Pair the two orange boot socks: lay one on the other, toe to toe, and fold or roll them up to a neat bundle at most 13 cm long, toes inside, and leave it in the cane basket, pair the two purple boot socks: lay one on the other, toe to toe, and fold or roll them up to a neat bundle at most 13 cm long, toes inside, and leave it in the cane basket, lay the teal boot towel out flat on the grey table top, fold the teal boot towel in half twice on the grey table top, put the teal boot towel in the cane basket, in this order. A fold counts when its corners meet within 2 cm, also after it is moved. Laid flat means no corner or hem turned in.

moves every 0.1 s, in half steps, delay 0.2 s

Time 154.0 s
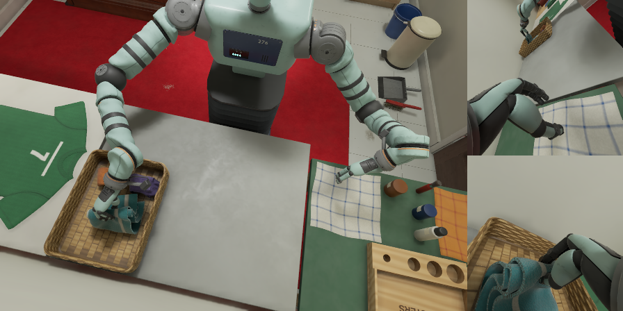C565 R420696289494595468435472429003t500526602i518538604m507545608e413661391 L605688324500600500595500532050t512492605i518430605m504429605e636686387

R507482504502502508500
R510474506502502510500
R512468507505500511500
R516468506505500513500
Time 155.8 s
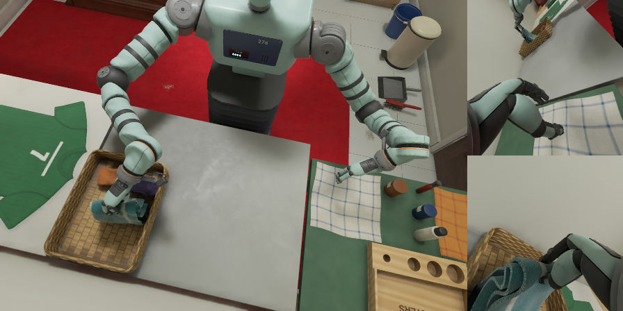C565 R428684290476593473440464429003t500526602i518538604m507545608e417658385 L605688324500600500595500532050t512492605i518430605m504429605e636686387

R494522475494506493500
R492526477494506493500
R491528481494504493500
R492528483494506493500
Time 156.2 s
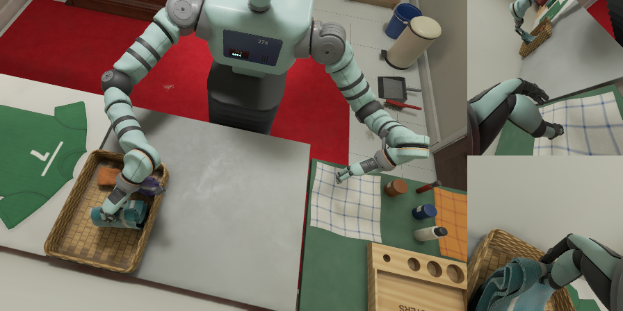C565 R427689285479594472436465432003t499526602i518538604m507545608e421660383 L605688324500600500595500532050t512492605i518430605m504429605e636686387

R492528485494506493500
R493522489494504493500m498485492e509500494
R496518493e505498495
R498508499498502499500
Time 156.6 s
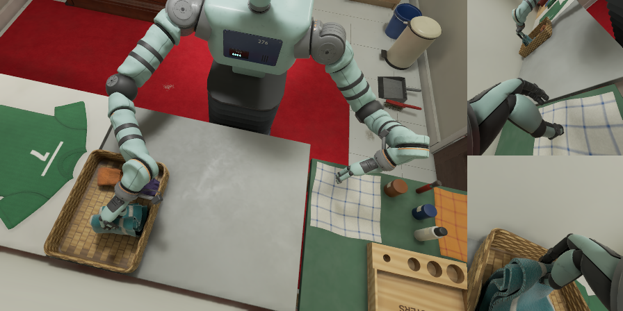C565 R425695281483593469431466436003t498526602i518538604m504545608e423661381 L605688324500600500595500532050t512492605i518430605m504429605e636686387

R499504502
R499500502
Rt517526492
R500500502500502498500
R506498507499510496500
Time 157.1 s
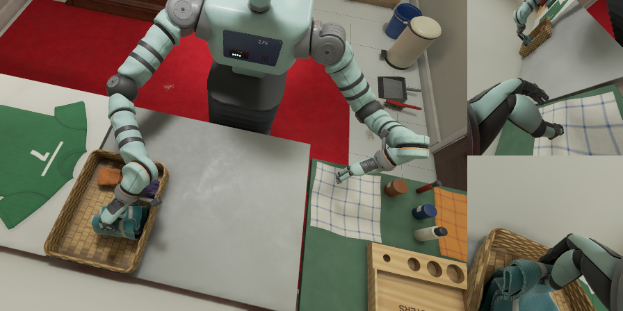C565 R425695281483593468431466436003t498526602i518538604m502545608e424661381 L605688324500600500595500532050t512492605i518430605m504429605e636686387

R512496514496520493500
R512494516496524493500m503485492
R512494514496522493500
R506496509497514495500
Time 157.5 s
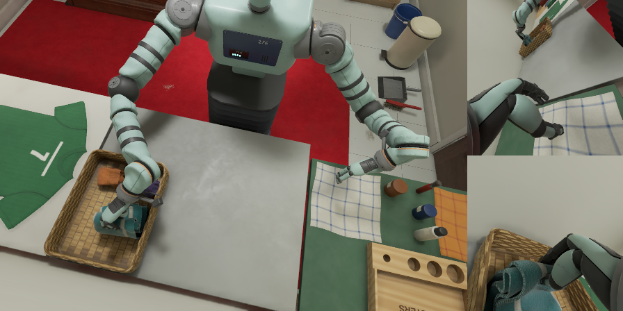C565 R427695283483594469422468446002t497526602i518537604m502544608e426663380 L605688324500600500595500532050t512492605i518430605m504429605e636686387

R503500505
hold
hold
hold
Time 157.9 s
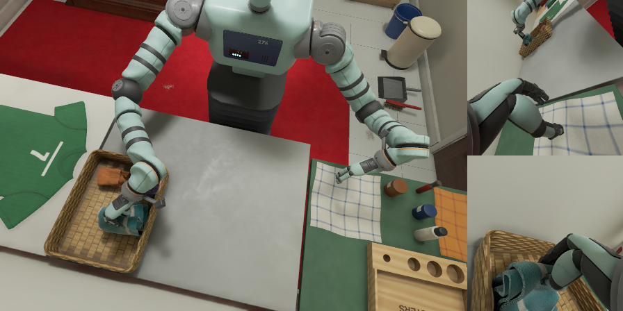C565 R428694284484594469418469451002t496526602i518537604m502544608e427664380 L605688324500600500595500532050t512492605i518430605m504429605e636686387

R498490509502496501500
R495476515504492501500
R494464520507488502500
R493456524509486502500
R492452527509486502500e469472516
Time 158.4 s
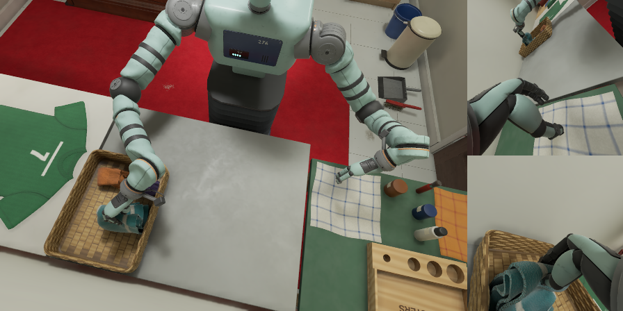C565 R427690286484594470421470447002t496526602i518537604m501544608e423662381 L605688324500600500595500532050t512492605i518430605m504429605e636686387

R490452527509486502500
R488454526509486504500
R484456527509486504500
R479458526509488504500
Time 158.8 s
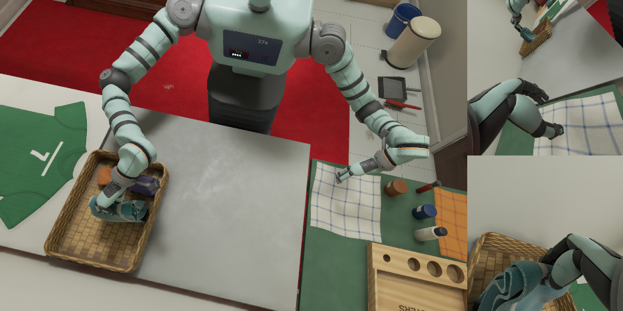C565 R426680291485596475428472436003t497525602i518537604m501544608e417657385 L605688324500600500595500532050t512492605i518430605m504429605e636686387

R475464524509490504500
R468476520507492504500
R463488517505494505500
R466496514505496503500
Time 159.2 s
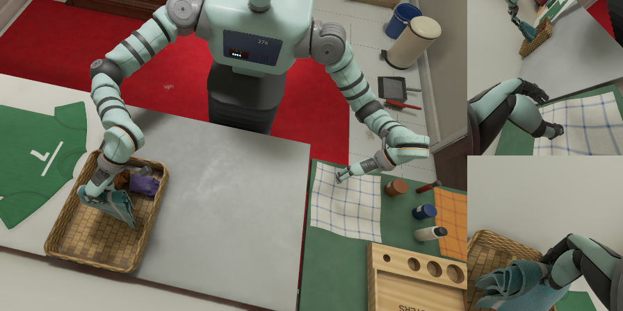C565 R421671297484597480435474428003t498525602i518537604m501544608e411652389 L605688324500600500595500532050t512492605i518430605m504429605e636686387

R476500510503496503500
R487500505
R497500503
hold
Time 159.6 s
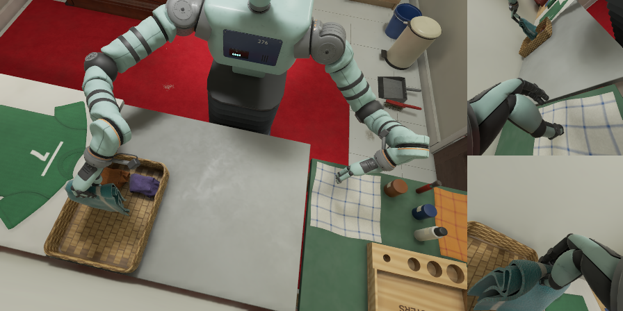C565 R414670299482597482438475425003t498525603i518537604m501544608e409651392 L605688324500600500595500532050t512492605i518430605m504429605e636686387

hold
hold
hold
hold
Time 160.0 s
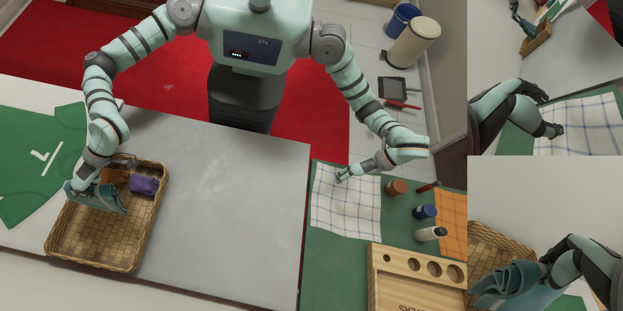C565 R414670299482597482438475426003t498525603i518537604m501544608e409651392 L605688324500600500595500532050t512492605i518430605m504429605e636686387

hold
hold
hold
hold
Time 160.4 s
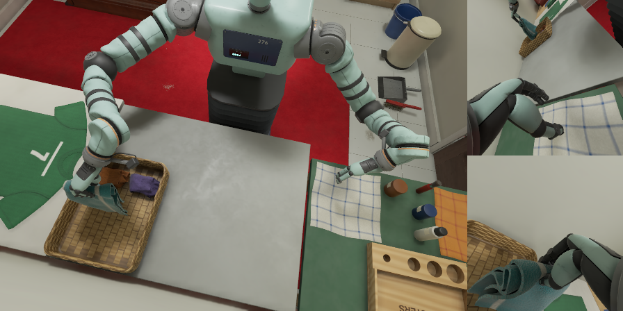C565 R414670299482597482438475426003t498525603i518537604m501544608e409651392 L605688324500600500595500532050t512492605i518430605m504429605e636686387

hold
hold
hold
hold
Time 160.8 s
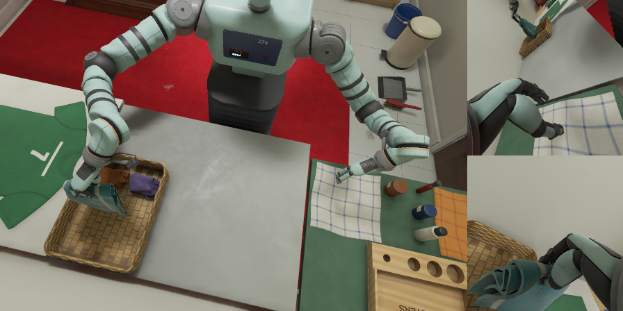C565 R414670299482597482438475426003t498525603i518537604m501544608e409651392 L605688324500600500595500532050t512492605i518430605m504429605e636686387

hold
R499500504
R496498511502498500500
R494494518502494501500
R490492525502490501500
R487490532502488500500
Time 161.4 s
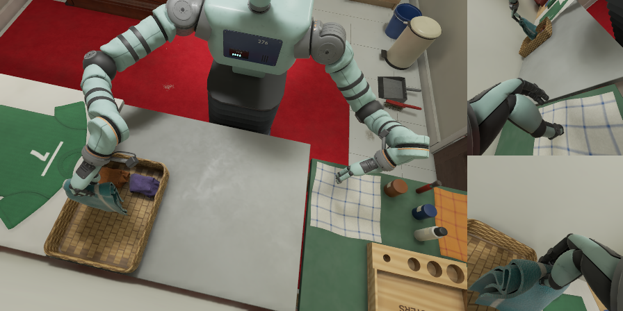C565 R413669301482597483441475423004t498525603i518537604m501544608e407651394 L605688324500600500595500532050t512492605i518430605m504429605e636686387

R485492532502490501500
R487502530502490501500
R489508523502492501500
R492514516502494500500
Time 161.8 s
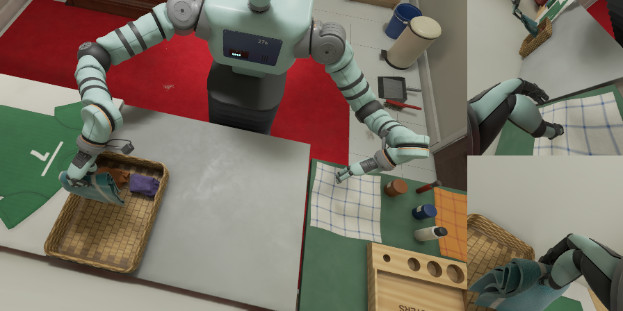C565 R411668307482597483447476419004t499524603i518537604m501544608e402649401 L605688324500600500595500532050t512492605i518430605m504429605e636686387

R490520502500498500500
R490526492498502500500
R490526484496504501500
R489526478496504499500
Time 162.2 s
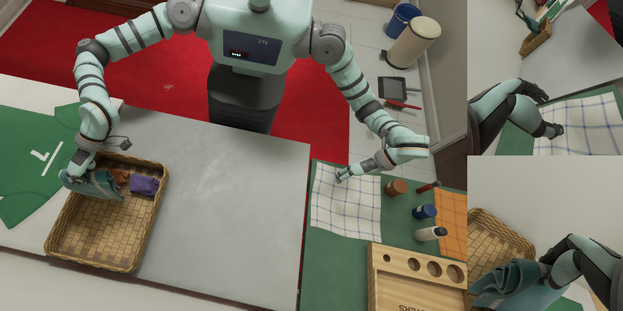C565 R408673307482597482448476418004t499524603i518538604m501544608e401651403 L605688324500600500595500532050t512492605i518430605m504429605e636686387

R489526478494506499500
R489528480494506499500
R489528480494506499500
R491528480494506499500e511510487
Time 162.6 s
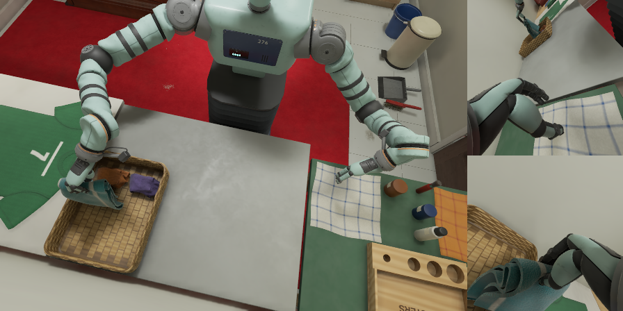C565 R406679302482596480444473421004t499525603i518538604m501544608e404654400 L605688324500600500595500532050t512492605i518430605m504429605e636686387

R493530479493508498500e511510487
R493530481493508498500
R493528481493506498500
R493526481493506498500
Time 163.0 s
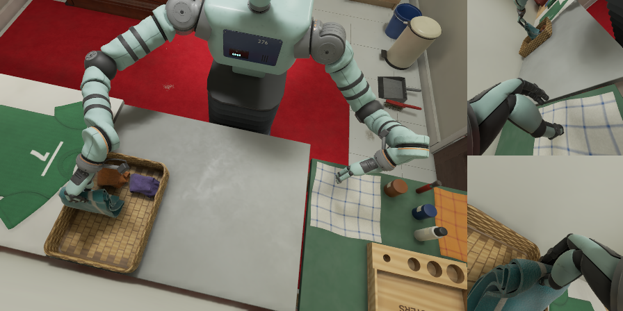C565 R404684298482596477440471425004t498525603i518538604m501544608e406657397 L605688324500600500595500532050t512492605i518430605m504429605e636686387

R494528483493506498500
R498528482493506498500
R498528482493506498500
R498526484494506499500
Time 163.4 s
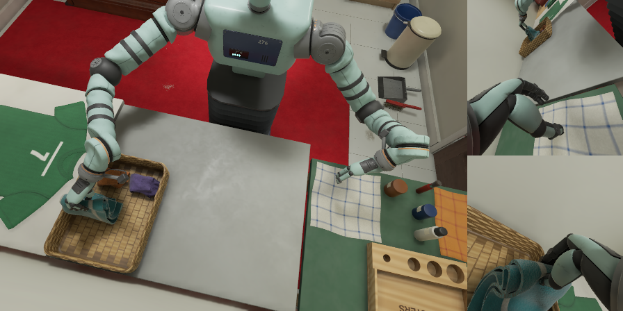C565 R403691292484595473436469430003t498525602i518537604m501544608e410661394 L605688324500600500595500532050t512492605i518430605m504429605e636686387

R499522486496506499500
R498516490
R499508496498502499500
hold
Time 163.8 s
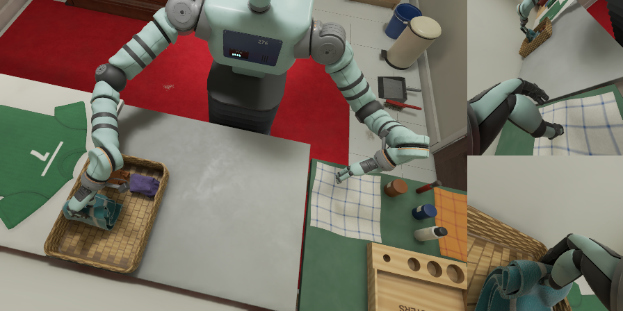C565 R402696289484594472433468433003t498525602i518537604m501544608e413663392 L605688324500600500595500532050t512492605i518430605m504429605e636686387

R500500502498500500500
hold
hold
R502488508502498501500
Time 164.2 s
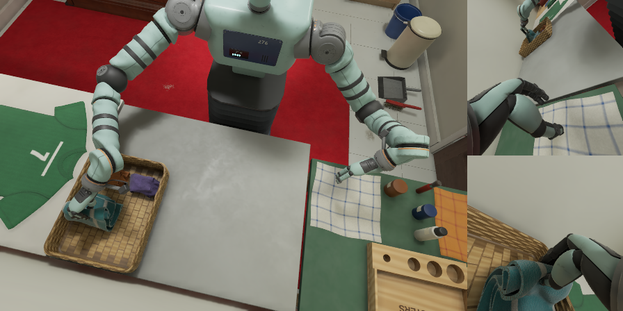C565 R402695289484594471433468433003t498525602i518537604m501544608e413663392 L605688324500600500595500532050t512492605i518430605m504429605e636686387

R504476516507496502500
R505466521509494502500
R506458525511492502500
R505454528511492504500
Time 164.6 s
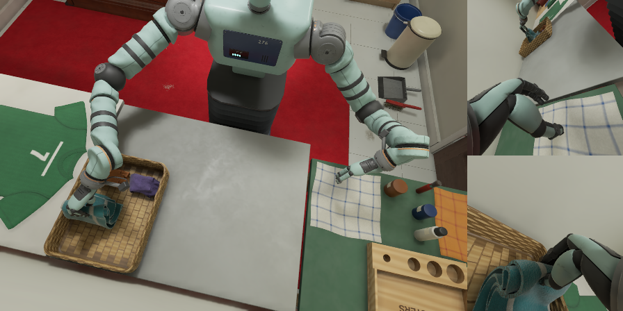C565 R403690292483595475436470429003t498525602i518537604m501544608e411661393 L605688324500600500595500532050t512492605i518430605m504429605e636686387

R507454527513492503500
R508456527515490503500e487466505
R508460527516490500500
R511460528516492498500
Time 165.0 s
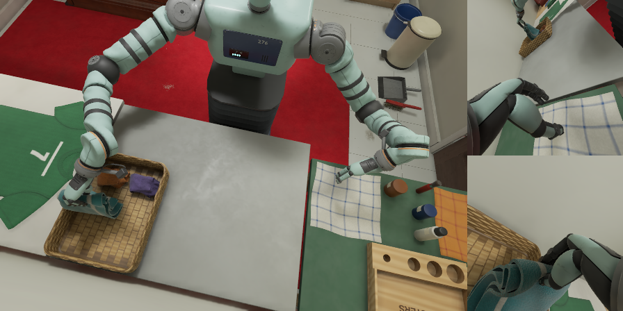C565 R405679298482597484442477422004t499524603i518537604m501544608e407655395 L605688324500600500595500532050t512492605i518430605m504429605e636686387

R511462528516492498500
R509460522516492498500
R509464519516492498500
R506472515512494497500
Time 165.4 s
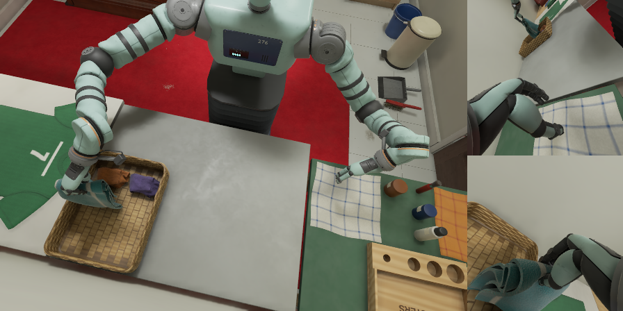C565 R407672303484599493447486417004t499524603i518537604m501544608e406649396 L605688324500600500595500532050t512492605i518430605m504429605e636686387

R504480509506498499500
R501488506504500499500t515529491
hold
hold
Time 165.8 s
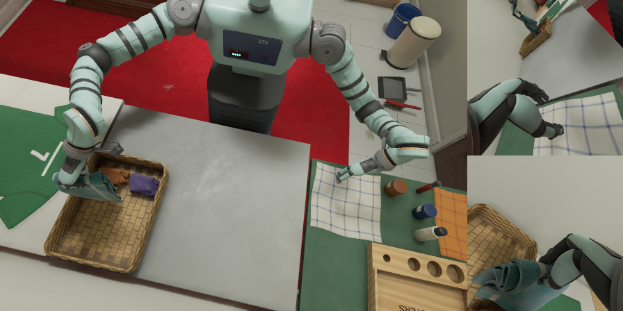C565 R408667305486599499449492415004t499523603i518537604m501543608e406646395 L605688324500600500595500532050t512492605i518430605m504429605e636686387

hold
hold
hold
hold
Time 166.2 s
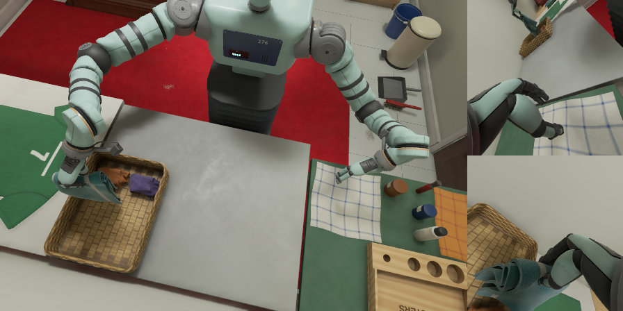C565 R408667305486599499449492415004t499523603i518537604m501543608e406646395 L605688324500600500595500532050t512492605i518430605m504429605e636686387

hold
hold
hold
hold
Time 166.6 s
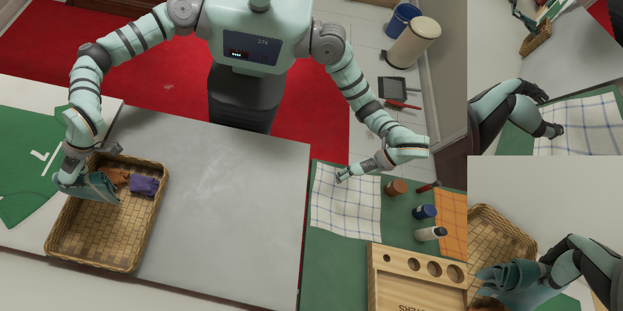C565 R408667305486599499449492415004t499523603i518537604m501543608e406646395 L605688324500600500595500532050t512492605i518430605m504429605e636686387

hold
hold
hold
hold
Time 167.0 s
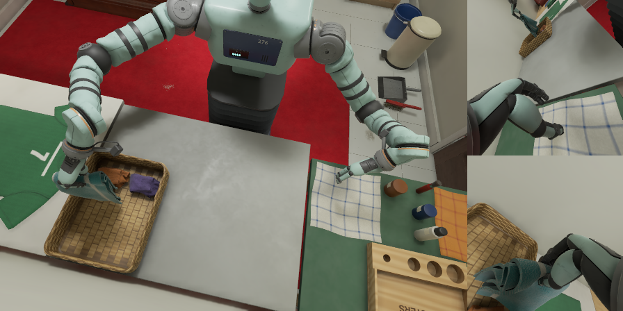C565 R408667305486599499449492415004t499523603i518537604m501543608e406646395 L605688324500600500595500532050t512492605i518430605m504429605e636686387

hold
hold
hold
hold
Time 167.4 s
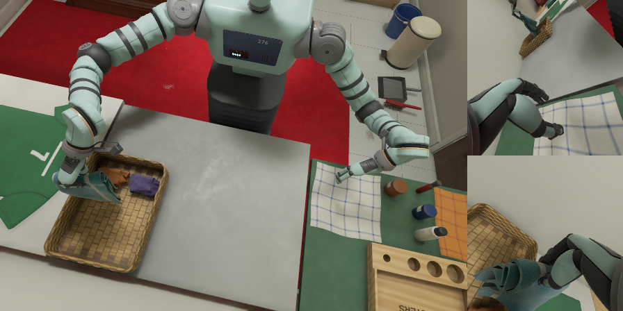C565 R408667305486599499449492415004t499523603i518537604m501543608e406646395 L605688324500600500595500532050t512492605i518430605m504429605e636686387

R500504502508500498500
R501510504516500498500
R500516502518500498500
R498522499514500497500
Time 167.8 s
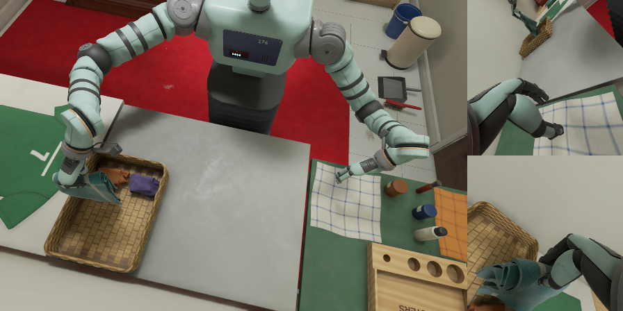C565 R408668306487599505449497414004t499523603i518537604m501543608e407646393 L605688324500600500595500532050t512492605i518430605m504429605e636686387

R494524491
R492522483498500500500
R491518478492500502500
R490518476488502503500
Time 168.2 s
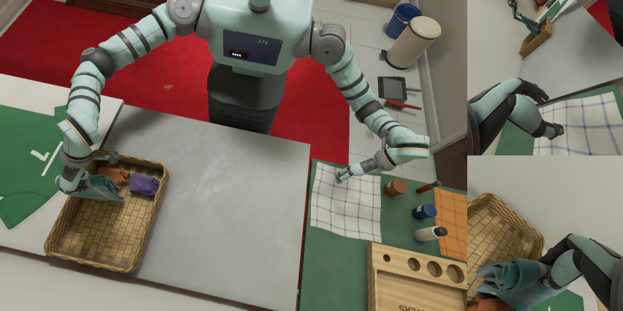C565 R406673303488599509449502414004t499523603i518537604m501543607e410647390 L605688324500600500595500532050t512492605i518430605m504429605e636686387

R491524478484504504500
R490530482481506505500
R492534483478508503500
R492534485478510501500
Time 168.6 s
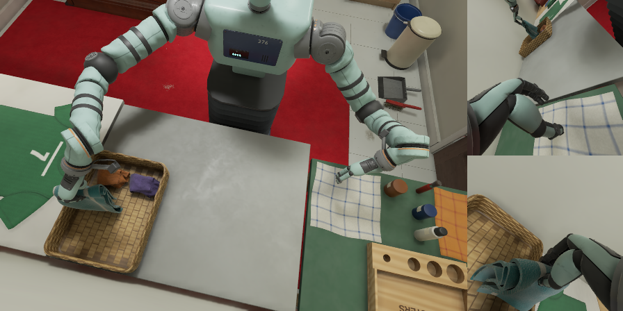C565 R404679297485599498446490417004t499523603i518537604m501543608e410651390 L605688324500600500595500532050t512492605i518430605m504429605e636686387

R492534485480510501500
R495536487480510501500
R495536487480510501500
R495534487481510498500
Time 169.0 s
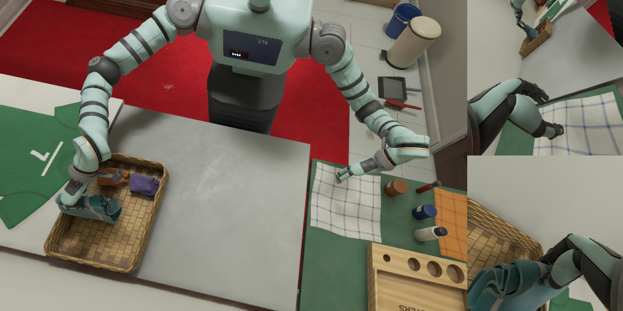C565 R403686294484598485440479423004t499524603i518537604m501544608e411656392 L605688324500600500595500532050t512492605i518430605m504429605e636686387

R497534488483508498500
R499532488484508500500
R500526490487508499500
R500520492489504498500
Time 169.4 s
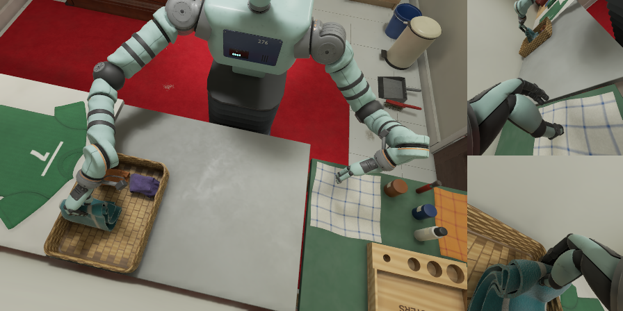C565 R402693290484595474435470430003t498524603i518537604m501544608e412662392 L605688324500600500595500532050t512492605i518430605m504429605e636686387

R499510496494502499500
R500504502
R500500502498500500500
R500500502
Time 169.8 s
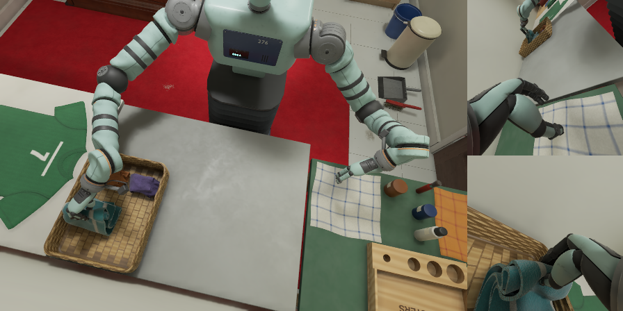C565 R402695288484594470433467433003t498525603i518537604m501544608e413663391 L605688324500600500595500532050t512492605i518430605m504429605e636686387

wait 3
R500502500
R499508494
R497514486
R497522478500500498500
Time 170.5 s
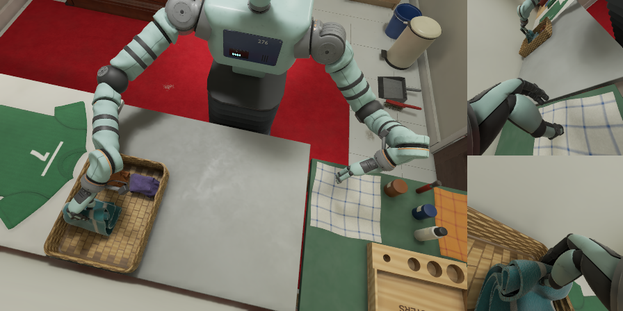C565 R402697287484594470434467433003t498525603i518537604m501544608e414664391 L605688324500600500595500532050t512492605i518430605m504429605e636686387

R495526472497500497500
R495528470497500497500
R495526470497500497500
R495526472497498497500
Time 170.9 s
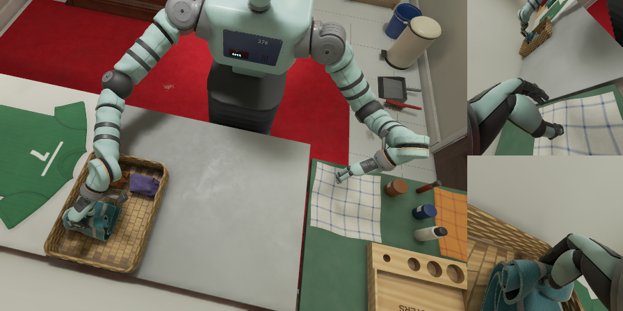C565 R401702281486594470433469433003t498525603i518537604m501544608e420664385 L605688324500600500595500532050t512492605i518430605m504429605e636686387

R497524472
R498522474497500497500
R496522476497500497500
R499522480
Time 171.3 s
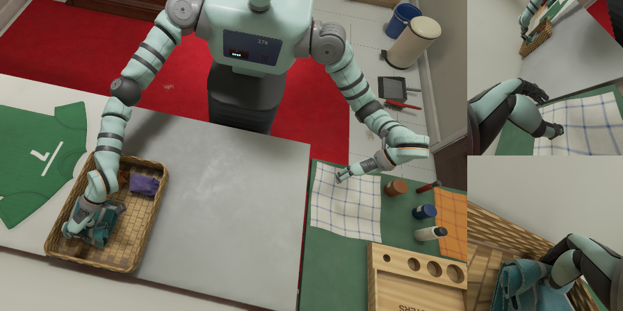C565 R400708274489594469433470433003t498525603i518537604m501544608e429662378 L605688324500600500595500532050t512492605i518430605m504429605e636686387

R499514488498500499500
R497504497498500500500
hold
R499502502
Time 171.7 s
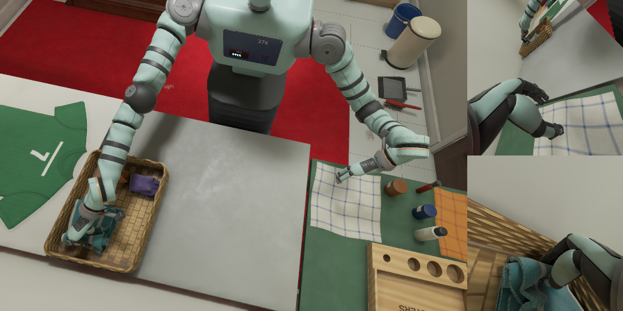C565 R400710271490594468433469432003t498525603i518537604m501544608e441658370 L605688324500600500595500532050t512492605i518430605m504429605e636686387

hold
hold
R499496506502500500500e468506514
R501488512504500499500e439510529
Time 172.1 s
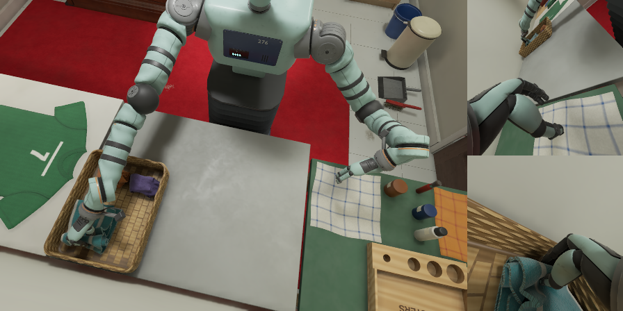C565 R400710271490594468433469432003t498525603i518537604m501544608e442658370 L605688324500600500595500532050t512492605i518430605m504429605e636686387

R501482522508500498500e436508534
R501474529510502498500e447500529
R503470528514502499500e463490519
R504472526516500498500e478488509
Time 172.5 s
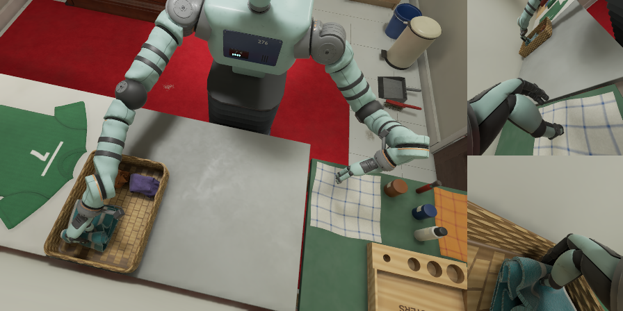C565 R400705276490596475432475431003t498524603i518537604m501544608e429659376 L605688324500600500595500532050t512492605i518430605m504429605e636686387

R504472524520500497500
R503474522524500498500
R503474522524500498500
R503474522524500498500
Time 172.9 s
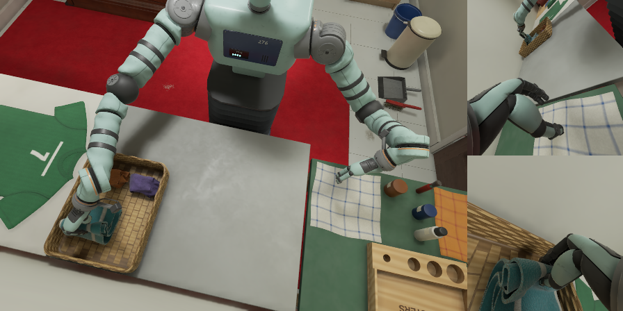C565 R401699281491599490432487428004t498524603i518537603m501543608e426656377 L605688324500600500595500532050t512492605i518430605m504429605e636686387

R503480520520500499500
R503484514516500498500
R500492508
hold
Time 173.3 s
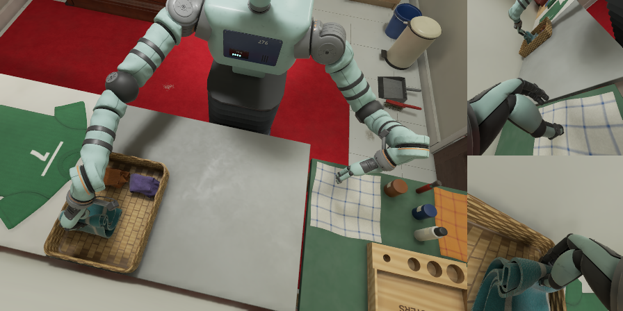C565 R402695285492600503432497427004t498523603i518536603m502543607e428652375 L605688324500600500595500532050t512492605i518430605m504429605e636686387

R499500504502502500500
hold
hold
hold
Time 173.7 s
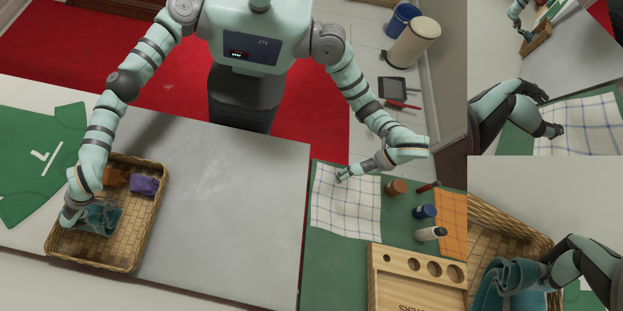C565 R401694285493600505431499427004t498523603i518536603m502543607e429651374 L605688324500600500595500532050t512492605i518430605m504429605e636686387

hold
R500510498492500502500
R501518494484500502500
R497524488478500501500
R496530484474498502500
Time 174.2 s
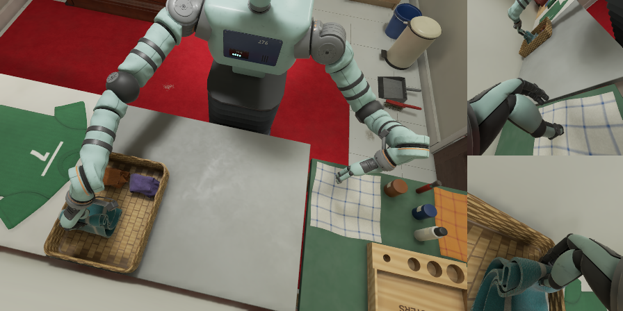C565 R402696284492600499432494427004t498523603i518536603m502543607e427653376 L605688324500600500595500532050t512492605i518430605m504429605e636686387

R498532484472498503500
R500532484472500503500
R498530484476500502500
R498526484482498500500
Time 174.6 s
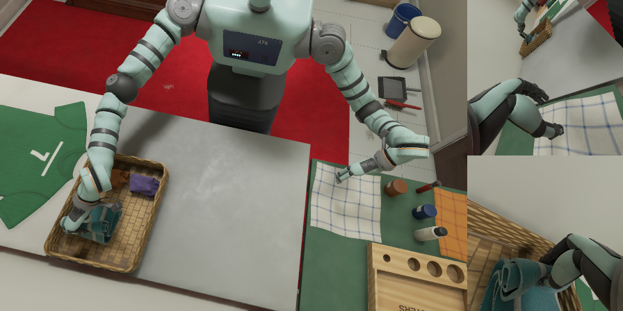C565 R401703279490597479432478430004t498524603i518537604m501544608e425659379 L605688324500600500595500532050t512492605i518430605m504429605e636686387

R498524484484498502500
R499522486484500502500
R499518488486500501500
R498514492490500500500i497486492
